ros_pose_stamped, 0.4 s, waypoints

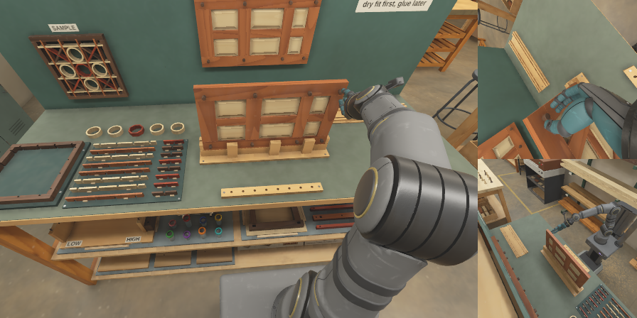R 569 -214 1129, 100 -2 -1, -1 -29 -96, 23, tips 12 21 104, 20 57 105, 6 58 105. Base. Head -5 48. Camera 18 152 1493, 67 -6 -74, -9 -100 0
pose: {position: {x: 0.5690, y: -0.2141, z: 1.1292}, orientation: {x: -0.565, y: 0.429, z: -0.570, w: 0.414}}
gripper: {position: 0.0233}
thumb: {thumb_x: 0.0122, thumb_y: 0.0213, thumb_z: 0.1041}
index: {index_x: 0.0199, index_y: 0.0567, index_z: 0.1052}
middle: {middle_x: 0.0056, middle_y: 0.0577, middle_z: 0.1051}
base: {forward: 0.0000, left: 0.0000, turn_left: 0.000}
head: {pan: -0.086, tilt: 0.839}

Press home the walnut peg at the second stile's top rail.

pose: {position: {x: 0.5624, y: -0.2141, z: 1.1290}, orientation: {x: -0.566, y: 0.429, z: -0.569, w: 0.414}}
gripper: {position: 0.0243}
thumb: {thumb_x: 0.0123, thumb_y: 0.0207, thumb_z: 0.1041}
index: {index_x: 0.0199, index_y: 0.0570, index_z: 0.1052}
middle: {middle_x: 0.0056, middle_y: 0.0585, middle_z: 0.1050}
base: {forward: -0.0001, left: 0.0002, turn_left: 0.000}
head: {pan: -0.088, tilt: 0.839}
